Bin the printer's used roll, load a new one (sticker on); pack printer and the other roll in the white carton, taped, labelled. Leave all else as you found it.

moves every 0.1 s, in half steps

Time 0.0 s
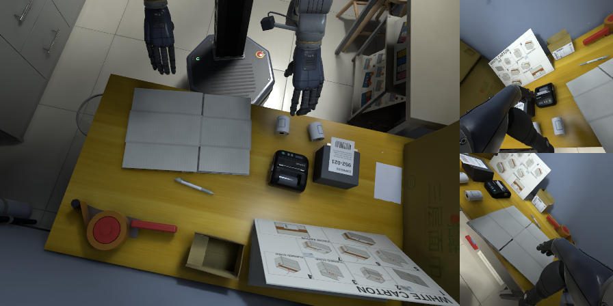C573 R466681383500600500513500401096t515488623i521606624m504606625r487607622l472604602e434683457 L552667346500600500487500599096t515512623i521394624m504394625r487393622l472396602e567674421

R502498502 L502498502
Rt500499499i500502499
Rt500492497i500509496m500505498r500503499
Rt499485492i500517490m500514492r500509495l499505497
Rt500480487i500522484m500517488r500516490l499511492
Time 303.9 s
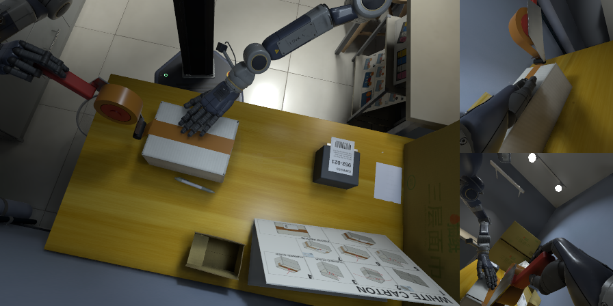C573 R412646341584550478548413488016t512530624i524560625m508562626r489543556l478542551e380671419 L495703344481597484573525564029t555396574i527356597m505349605r483355598l460377585e593633393

R441532515493498474500t507532487e510508499 L502528502m498503503
R476514507497498488500e504502498 Lr500500501
Li500501501m499506507r500501502
Lm499503503
Rt508532487 Lm499507507r500502502
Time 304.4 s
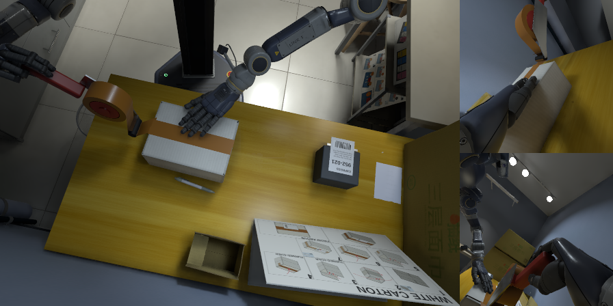C573 R402651344590537477536407491016t513530624i524560625m508562626r489543556l478542551e381672419 L495706344479596481572529563031t555396574i527355595m504345600r482354596l460377585e593638396

R500498500500500496500 Li500502502m499504503
R502500500500498494500 Lm499507506
R512512497502494494500 L502514502i500503503m499504502r500502502
R524520493502492496500 Lm499506505
R528512492500494496500 Lm499504503
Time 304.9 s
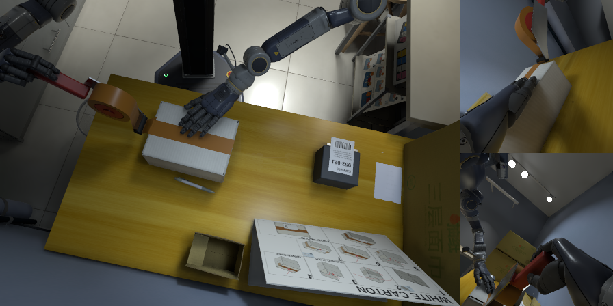C573 R405654343591536481535407491016t516529624i524561625m507561626r489543556l478542551e382673418 L494706344479596481572528563031t555396574i527355595m504345598r482354596l460377585e593638396

R526498495 Lm500505505r500503503
R522492497 Lm500505506r500503504
R520490497500500496500 Li500503504r500504504
R520488497500500494500 Lm499506507
R518490497 Li500504505m499506508r500504505
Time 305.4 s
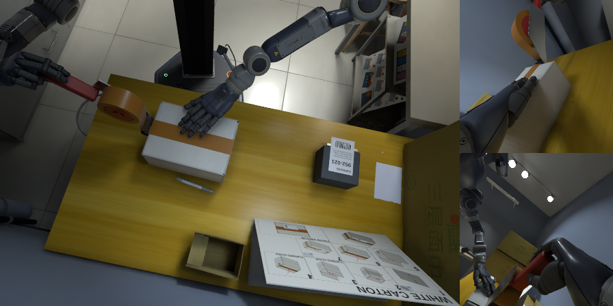C573 R410653341592536482535407491017t516528624i524560625m507560625r489543556l478542551e384674417 L494706344479596481572528563031t555396574i527355595m504345598r482354596l460377585e593637396

R514494499 Li500504505
R508496500498500492500 Li500505506m500507508r500504505
Ri498487495m498485491 Lm500506507
Lm500506507
R506500500 Lm500506507r500504505
R504514502497500490500e504504502 Lm500507508
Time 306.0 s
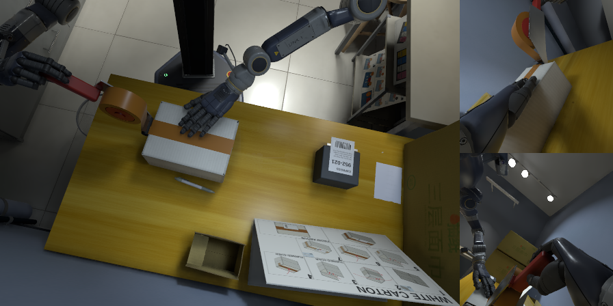C573 R411652341591536482535407491017t516527624i525560625m507559625r489543556l478542551e384674417 L494706344479596481572529563031t555396574i527356596m504345600r482355597l460377585e593638396

R500526502495500488500e506506504
R498532502495500486500e512510499 Lm500507508r500505505
R496526502e512508497 Li500505505m500508509
R486496505500500498500e494496496
R474464509502500508500e478482497 Lm500508509r500504503
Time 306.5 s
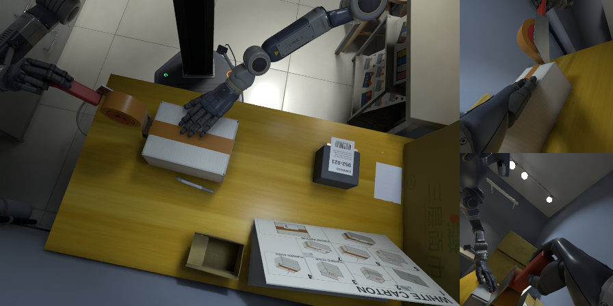C573 R409658341592535481534406491017t517528624i525560625m506559625r489543556l478542551e384674418 L494706343478596481572529563030t555396574i527357597m504346601r482355598l460377585e593638396

R465450512503500512500e468474498
R467456512503500510500 Lm500508509
R480472507 Lr500505505
hold
Rt503534486m499486492 Lm500509509r500504505
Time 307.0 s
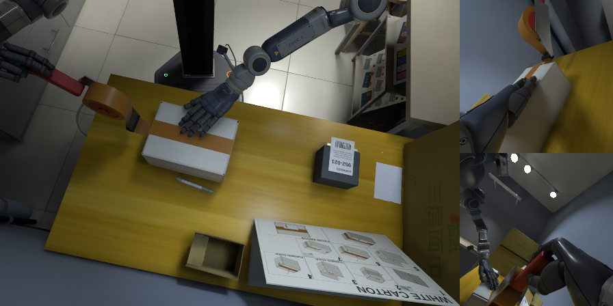C573 R402649343588543482542410489017t517528624i525560625m506559625r489543556l478542551e378669417 L494706343478596481572529563030t555396574i527357597m504346601r482356598l460377585e593638396

hold
Lr500505505
Lr500503504
R502498502 Li500504504m500509509
hold
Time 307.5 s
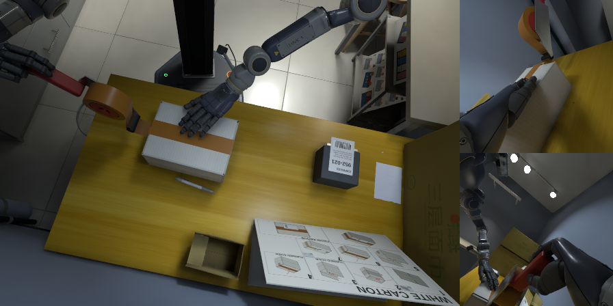C573 R403650343589543482542410489017t517528624i525560625m507560625r489543556l478542551e378670417 L494706343478596481572529563030t555396574i527357597m504346601r482356598l460377585e593638396

R502498502 Lr500503503
Li500504505m500510510
R500498502
hold
R497484486500494498500 Li500503504
R494462462500486498500 Lr500502503
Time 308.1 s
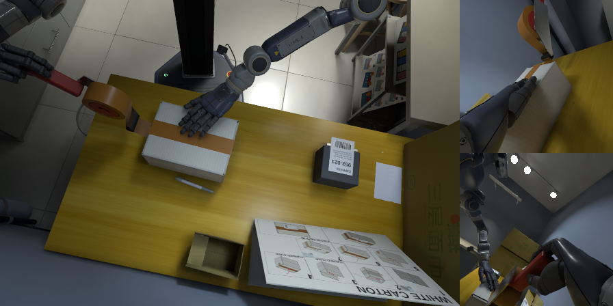C573 R402648341589543485542410490017t517528624i525560625m507560625r489543556l478542551e377668416 L494706344478596481572529563030t555396574i527357597m504346601r482356598l460377585e593638396

R493448444498482498500 Li500503503
R495446440498482498500 Lr500502503
R495444442500482498500 Lm499510511r500502502
R495444444500482498500e489408416 Lr500501501
R496458460498488498500e489418443 Lm499511511r500502502
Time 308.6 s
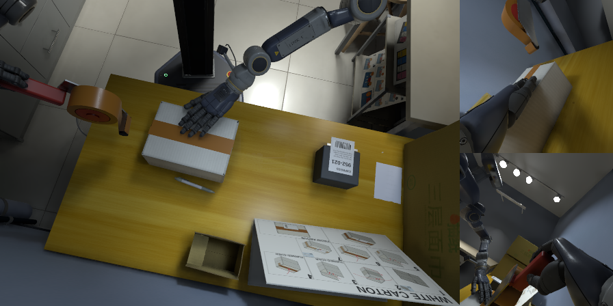C573 R400633326590544501544410498017t517528624i525560625m507560625r489543556l478542551e372648393 L494706343478596481572529563030t555396574i527357597m504346602r483356599l460377585e593638396

R497480482 Lm499510510
Lr500501501
Lm499510510
Lr500501500
R503516518500506496500 Lr500501500
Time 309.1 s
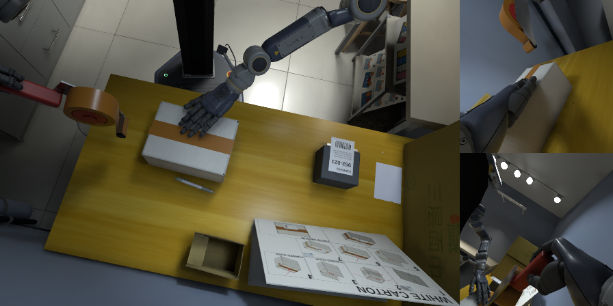C573 R400632325590544501544410499017t517528624i525560625m507560625r489543556l478542551e371643390 L494705343478596480572529563030t555396574i527357597m504346602r482356599l460377585e593638396

R506542542500512492500 Lr500501499
R507558558499518490500 Lr499500499
R507560562499520490500e509580596 Li499502502m499511510r499500497
R507560562500518492500 Lr499499496
R509560562498518492500 Lm500511511r500498496
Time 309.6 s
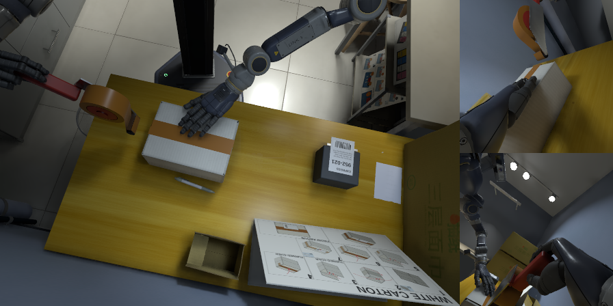C573 R402647338591539487539408492017t517528624i525560625m507560625r489543556l478542551e373662412 L494706344479596481572529563030t555396574i526357597m504346601r482355597l460377585e593638396

R518552543498514492500 Lr500498495
R531540514498506492500 Lr501500501
R536522494
R532506490t502534486m498485491 Lm500513513r500499501
R526496495500498496500 Lr500502503
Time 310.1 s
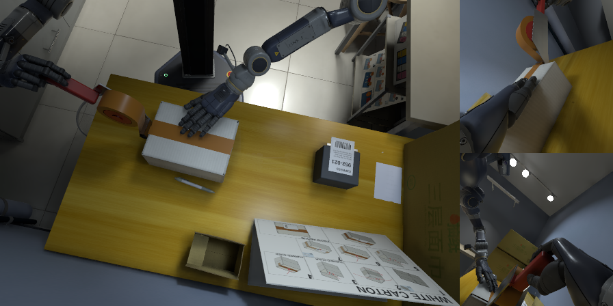C573 R409656342591536481535407491017t516528624i525560625m505560625r489543556l478542551e380672420 L494706343479596481572529563031t555396574i527356596m504345600r482353595l460377585e593637396

R522490497500500494500e502504500 Li500504504r500501502
R522486497498500494500m501486492 Lm500514514
R524486497498500494500
R520490497 Li500504505
Rt506536486i497489496 Li500503504m500514514r500501501
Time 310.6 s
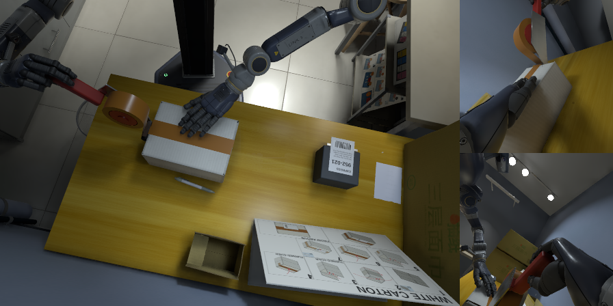C573 R414654341591537481535407490018t513526624i525559624m506560625r489543556l478542551e381673420 L494706343478596481572529563030t555396574i527357597m504346601r482354597l460377585e593638396

R508496500 Li500504505
Li500503504r500501501
hold
R506506502 Li500503503r500501501
R506518502 Li500505504
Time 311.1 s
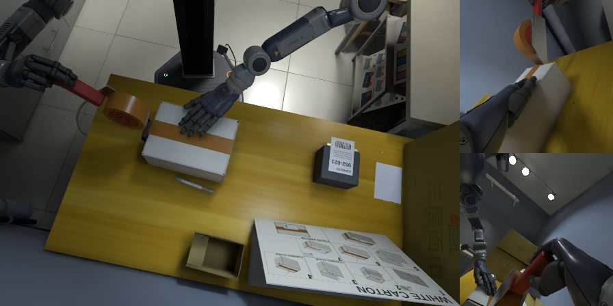C573 R414655341591537480536407490018t514526624i524560624m506560625r489543556l478542551e381673420 L494706343478596481572529563030t555396574i527357597m504346602r482355597l460377585e593638396

R508526500 Li500504504m501514513
R508528500 Li500503503r500501501
R486510507t507536486i498488497
R453482515e484486497 Lm500514513
R439460511495496490500e469470490
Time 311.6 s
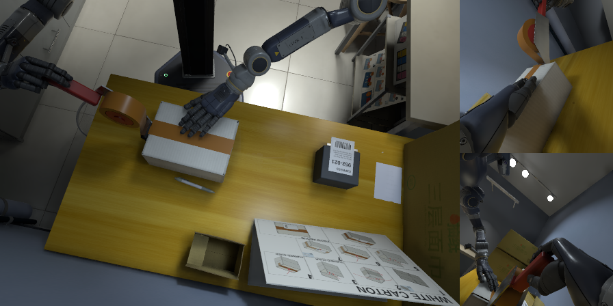C573 R407657342592535481534406491017t515527624i524560625m506560625r489543556l478542551e380672420 L494706343478596481572529563030t555396574i527357597m505346602r482355597l460377585e593638396

R444454499498494494500e467464474
R461448480500490496500 Li500502503
R478442463500486496500
R489438453498484496500
R491438450498486496500 Li500502502
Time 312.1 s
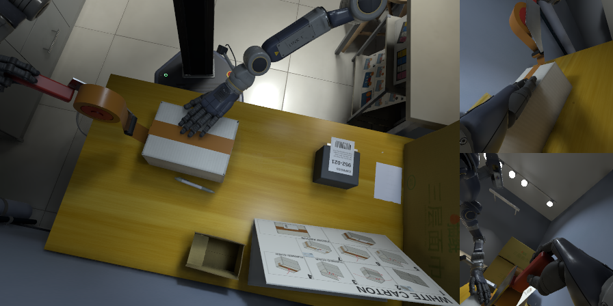C573 R399644335593534490534406495017t515527624i524560625m506559625r489543556l478542551e372659407 L494706343478596481572529563030t555396574i527357597m504346602r482355597l460377585e593638396

R492446456500488496500 Lm500515514
R494458468500490498500
R499464474498490498500e497450454
R501466478500492498500e484436467
R499476486e485452485
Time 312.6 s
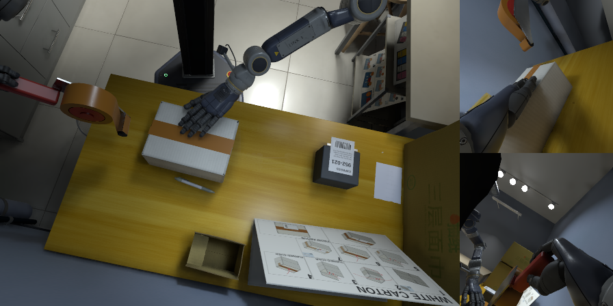C573 R398632326594534500534406498017t516527624i524560625m506559625r489543556l478542551e370644392 L494706343478596481572529563030t555396574i527357597m504346602r482355597l460377585e593638396

Rt505536485i497487495m499486492 Lr500501502
hold
Li499502502
R502498500 Lr500499500
R508498494500510504500e497508512 Lr500500501
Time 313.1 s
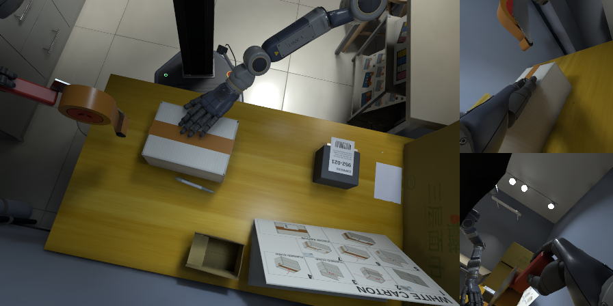C573 R398631325594535499535406498017t516527624i523560625m505559625r489543556l478542551e369641392 L494706343478596481572529563030t555396574i527357597m504346602r482355597l460377585e593638396

R515498487505524514500e492526533 Lr500501501
R517498485507530518500e494536540 Lr500501501
R519498485505530518500e500538536 Lr500500499
R519498483505532518500e498530534 Li500502502
R519498481505532518500 Lr500501500
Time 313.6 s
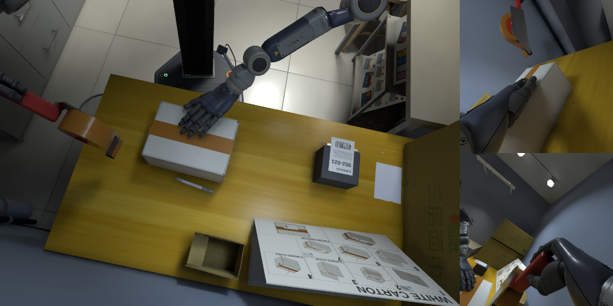C573 R402633319582553477549415481017t516527624i523560625m505559625r489543556l478542551e367649402 L494706343478596481572529563030t555396574i527357597m504346602r482355597l460377585e593638396

R521498483505532518500 Lr500501501
R523498483507530518500 Lr500500501
R521496483507530518500 Lm500516515r500501502
R521498483505530518500 Lr500500501
R523498483505530520500
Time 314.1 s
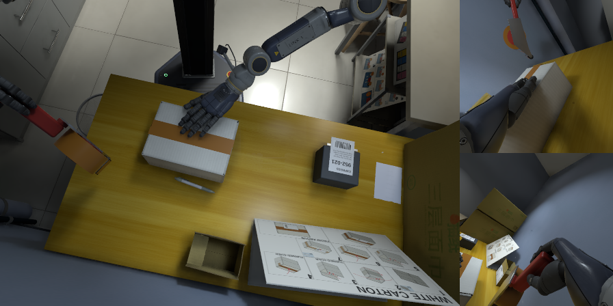C573 R407634313561569461557428460017t516527624i523560625m505559625r489543556l478542551e364649410 L494706343478596481572529563030t555396574i527357597m504346602r482355597l460377585e593638396

R525498481505530520500e481474523 Lr500499499
R525498479503532518500e479466519 Lr500501500
R525500479505532520500e480460509
R527500476505530520500
R527500476505530520500
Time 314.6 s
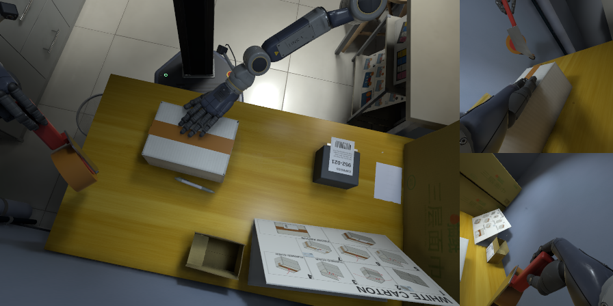C573 R413635307533582452555443439017t516528624i523560625m505559625r489543556l478542551e359638414 L494705343478596481572529563029t555396574i527357597m504347602r482356598l460377585e593638396

R527500476505530520500t503536485i498486495m500487493 Lr500499498
R527500476505530520500 Lr500499498
R529502474503530522500
R531502472503530522500 Lr500499498
R532502470505530520500 Lr500499497
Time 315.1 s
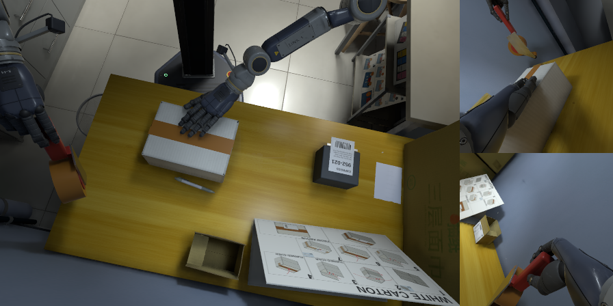C573 R418637300505588452547456423017t515528624i524560625m505560625r489543556l478542551e357613406 L494705343478596480572529563029t555396574i527357597m504347602r482356598l460377585e593638396

R532504468505530520500 Lr500499497
R530504464505532522500 Lr500498496
R528504464505532522500 Lr499498495
R530502466505530522500 Lr499497494
R530504466505530524500 Lr499496493
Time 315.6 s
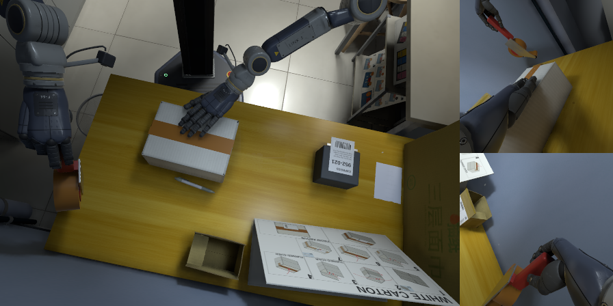C573 R426639290472589463528470409017t516528624i524560625m505560625r489543556l478542551e369604385 L494706343478596481572529563030t555396574i527357597m504346602r482353594l460377585e593638396

R532504466505532524500 Lr500500501
R532506466505532524500 Lr501502504
R532508464505530524500e598482428
R530508460505530524500e607488434
R528514458505530524500t502534486m500485492 Lr500501501
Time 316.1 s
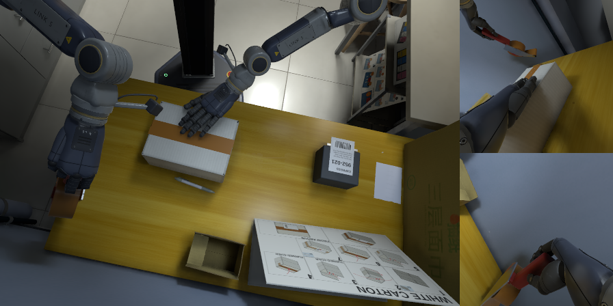C573 R433641281448583478507479403017t516529624i524561625m505560625r489543556l478542551e394599365 L494706343478596481572529563030t555396574i527357597m504346602r483354597l460377585e593638396

R524524459505528522500
R514534461505520516500
R502544462503510510500 Li500502503
R492560456
R487572451 Li499502503
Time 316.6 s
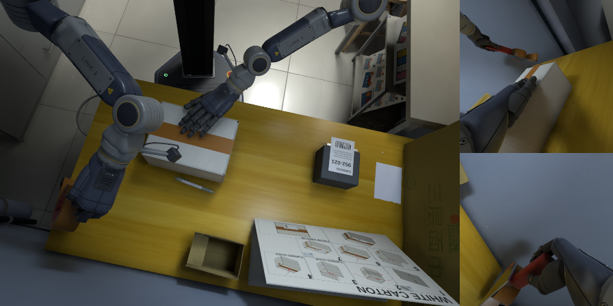C573 R435654268437577490494483402017t516529624i524561625m505560625r489543556l478542551e414607356 L494706343478596481572529563030t555396574i527357597m504346602r482355597l460377585e593638396

R490572457e539544490 Li499501502m500517515
R492564468e536538492 Li500501501
R495552484e526534495
R500544496e518530497 Li500501501
R522540499498498492500e522522497
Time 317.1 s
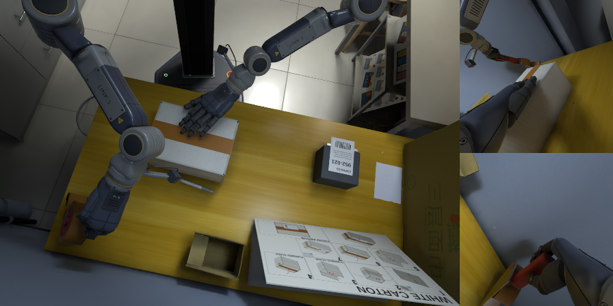C573 R434669262437577490494482402017t516529624i524561625m505561625r489543556l478542551e421617355 L494705343478596481572529563029t555396574i527357598m505347602r482355597l460377585e593638396

R542544498497498480500
R552548495497498474500
R550554495496498472500
R546556495496498470500t510533487m500481491 Li500500499
R542560496496498470500
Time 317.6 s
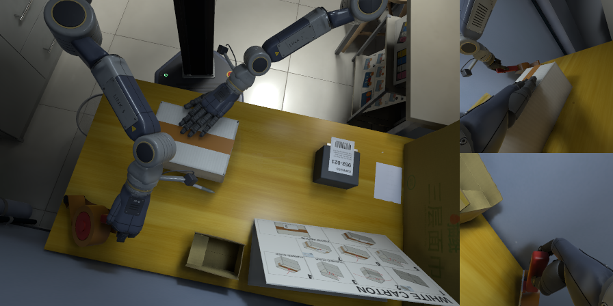C573 R449684260457590488491483402016t506529623i524559625m506562625r489543556l478542551e427624355 L494705343478596481572529563029t555396574i527357598m505347602r482355597l460377585e593637396

R536566494494498470500t515533487
R532566494494496470500 Li500500499m499516515
R526558497494498470500 Li500500499
R520552499494498470500t514533486i497484493 Li500500498
R516548497495498474500 Li500500498
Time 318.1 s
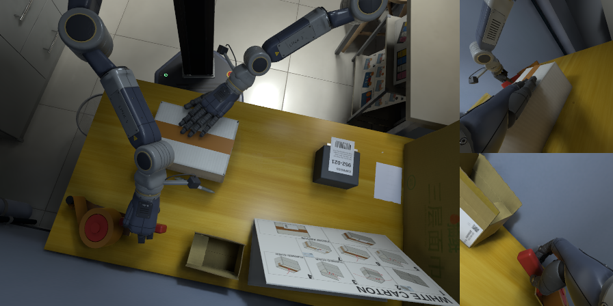C573 R458701259482597485488483402017t510530624i524561626m508562625r489543556l478542551e429634357 L494706343478596481572529563030t555396574i526357597m504346602r482355597l460377585e593638396

R514546497495498480500 Li500500497
R512544499497498484500 Li501499496
R508542500497498484500t513532486m497482490 Li501499496
R508540500495498484500 Li501500498
R506536500495500486500 Li500501502r500501501
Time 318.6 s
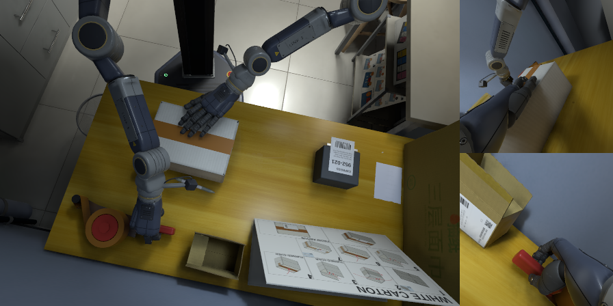C573 R461714258496599483488483402016t514530624i524562626m506561624r489543556l478542551e433641360 L494706343479596481572529563030t555396574i527356594m504346601r482355597l460377585e593638396

R502522502497500490500 Li499502504m500517516
R500506502t511533486i496482493m499484493 Lm500518516
Li499501503
Li500501502
R498504502500502502500t508527491i498485495m500488495 Lr500501502
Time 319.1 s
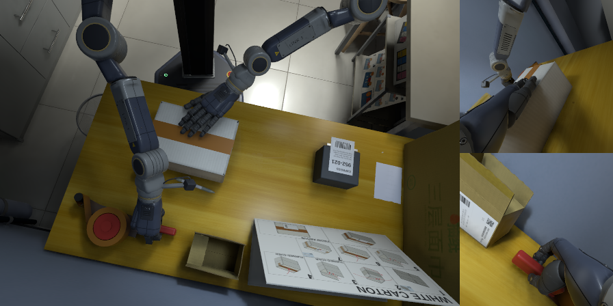C573 R462715258499598483487483402016t515530624i523562626m506561624r489543556l478542551e434643360 L494706343478596481572529563030t555396574i527356597m504346601r482355597l460377585e593638396

Rt503511497i500494498m500495498 Li500500501
Rt500499500i501500500m500501500 Lm500518516
Rt500498500i500502500m500502500
Rt500497500i499503500m500503500 Li500501501r500502502
Rt500496500i499504500m500504500 Li500502502
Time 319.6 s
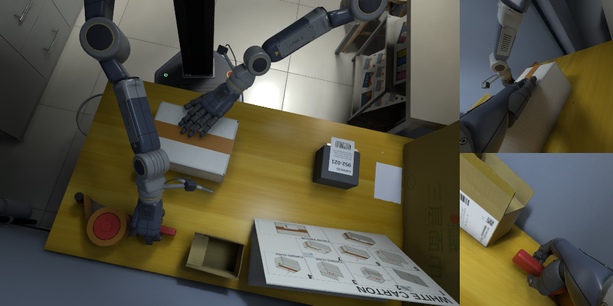C573 R462716258498599483487483402022t515527624i523565626m506564624r489543556l478542551e436643360 L494706343478596481572529563030t555396574i527356597m504346602r482355598l460377585e593638396

Rt500490499i500511499m500512500r500499502l500499501 Li500502501
Rt500488500i500513499m500513501r500498506l501498505 Li500501500r500501500
Rt500491500m500511501r500499504l501498504
Ri500505500r500499507l501498506 Li500501501
Lr500501502
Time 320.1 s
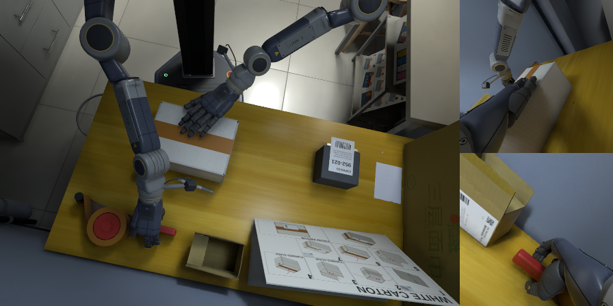C573 R461716258498599483487483402048t514515624i523578625m506578625r490541562l478539556e436643361 L494706343478596481572529563030t555396574i527357596m505346602r482355597l460377585e593638396

Rr500499505l501500504 Li500501502m499518517
Rr500500502l500500502
Lr500501501
Li500501501m499518516
hold
R500496504
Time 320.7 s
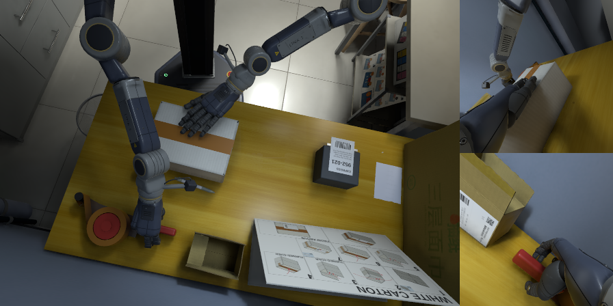C573 R462716258498599483487483402048t514515624i523579625m506578625r490540566l478539559e436643361 L494705343478596481572529563030t555396574i527357597m504346602r482355598l460377585e593638396

R500474504
R498448502
R496434502
R498434502e461466488
R500436502
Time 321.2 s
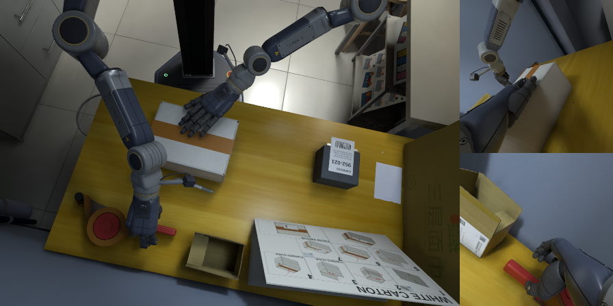C573 R461703258498598482487482402048t515515624i523579625m506578625r490540566l478539559e425637358 L494706343478596481572529563030t555396574i527357597m504346602r482355598l460377585e593638396

R500438502 Lm500518516
R500458502
hold
hold
hold
Lr499500500
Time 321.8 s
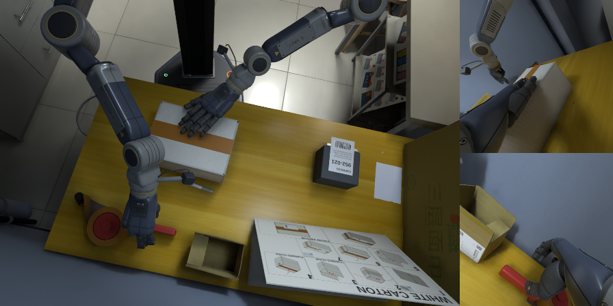C573 R462694258498598483487483402048t515515624i523579625m506578625r490540566l478539559e422633357 L494705343478596481572529563030t555396574i527357597m504347602r482355598l460377585e593638396

Lr499500500e491496486
Lr500500501e494512498
Lr501500500e494524506
Lm499519515e492530508
Lr500501501e491534513
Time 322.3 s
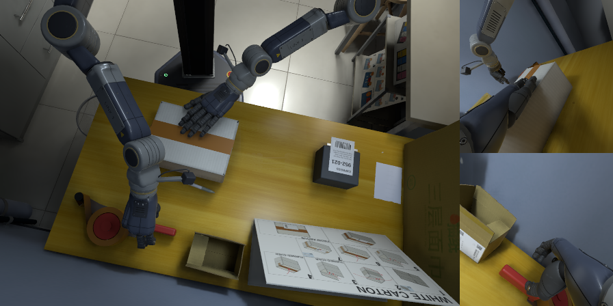C573 R462695258498599483487483402048t515515624i523579625m506578625r490540566l478539559e422633357 L494706343478596481572529563029t555396574i527357597m505347602r483355597l460377585e593645401

Lm499518515r500501500e489538517
Lm499520516e485544521
Le481550527
Le476554529
Lm500519516e470556532
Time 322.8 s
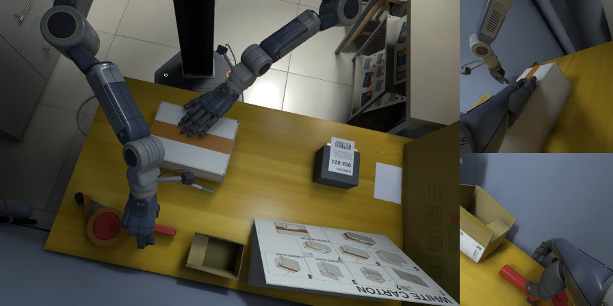C573 R462695258498599483487483402048t515515624i523579625m506578625r490540566l478539559e422633357 L494705343478596481572529563029t555396574i527357597m504347602r482356597l460377585e590659411

Li500500501e462558536
Le456560536
Le448560537
Lm499518517r500501501e442558535
Lr500500501e436554534
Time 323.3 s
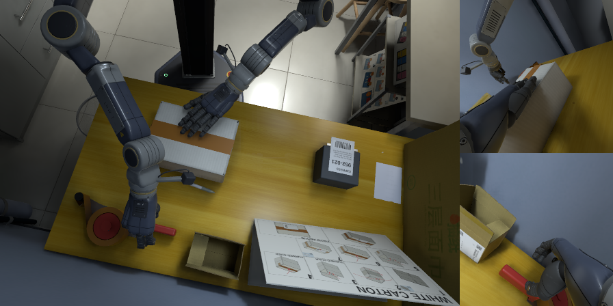C573 R462695258498599483487483402048t515515624i523579625m506578625r490540566l478539559e422633357 L494706343478596481572529563030t555396574i527356597m504347602r482356597l460377585e578675424

Lm499519517r500501501e430552532
Lm499518516r500499500e423546528
Lr500500501e419540524
Lm499517516r500499500e417534523
Le417528517
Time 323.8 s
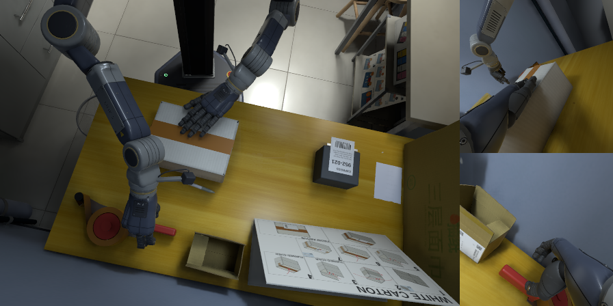C573 R462694258498599483487483402048t515515624i523579625m506578625r490540566l478539559e422633357 L494705343478596480572529563030t555396574i527356597m505347602r482355597l460377585e557687434

Li500500499e423520512
Lr500501500e438512505
Lm498516515e458506500
Lm498516514e478504497
Lm498516514e492502492
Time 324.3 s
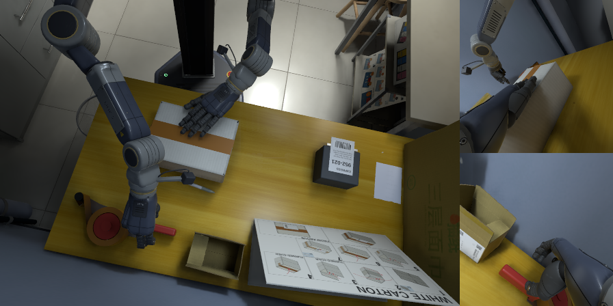C573 R461695258498599483487483402048t515515624i523579625m506578625r490540566l478539559e422633357 L494705343478596480572530563029t555396574i527357598m505347603r482356597l460377585e538690439

Li500499498m498515514
Li500499497m498516514e505500490
R500494500 L504514506i500499497
R500460500 L502492506i500499497
R500422502 L508468506508498494500i501499496
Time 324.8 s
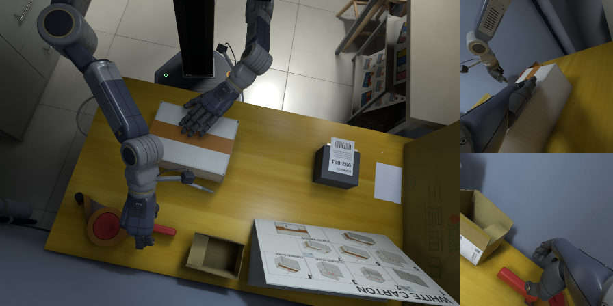C573 R461689258498598483487483402048t515515624i523579625m506578625r490540566l478539559e421631357 L494703344479596482572528563027t555396574i526357598m504352607r482355597l460377585e537690438

R498408508 L541460512498490498500i501498497
R497414518500498500500e470456498 L575466520488480503500i501498497m499512509
R490432535500492500500 L592470525482476505500i500500501m501495496e419490557
R483454551502488500500 L594470525482474507500m501488491
R478480567504482502500 L592472525480474507500i500502502m501487489
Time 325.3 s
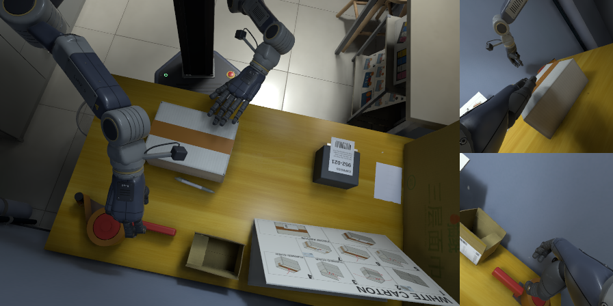C573 R459671266499599483493483402048t515515624i523579625m506578625r490540566l478539559e408622358 L515694348480591465557540571026t555396574i527356596m504354610r482355597l460377585e522689448

R476498581504478502500e414500533 L595474523480474507500m501491492
R475508592506476500500e412504541 L595474523480476507500m501495494
R473510594506476500500e416506547 L595472523480476507500m500496495
R473510596506478500500e423506550 L593472523480474509500m500497496
R475510596504478502500e429508554 L593472521480474509500m500497496
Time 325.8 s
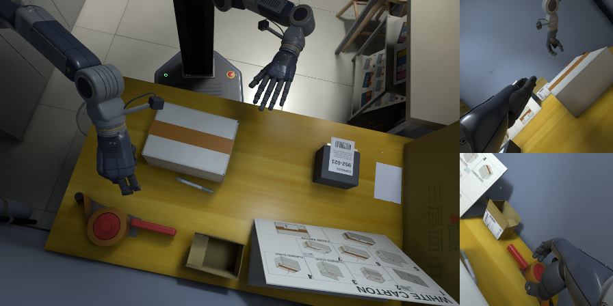C573 R451672291501599486515486402048t515515624i523579625m506578625r490540566l478539559e385622369 L541686353484581443536558573029t555396574i527357597m504349605r482355597l460377585e510686449

R475512594504476502500e433506558 L591474521480476509500
R475512594506476500500e437504562 L591474521480476509500
R473510594506476500500e442502565 L591474521480474507500
R473510594506476500500e446500569 L591474521480474507500
R473510594506476502500e454498569 L591474521478476509500
